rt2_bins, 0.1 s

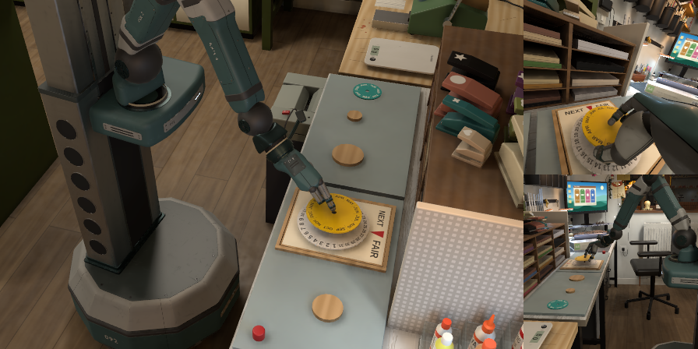R 598 -123 68, 44 25 -86, 69 -71 15, 28, tips 15 18 124, 15 76 125, 6 45 62. Camera 853 -1060 1002, -30 68 -67, 92 40 0

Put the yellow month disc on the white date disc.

0 129 128 125 129 125 126 222 128 128 128 128 128 128 128 128 128
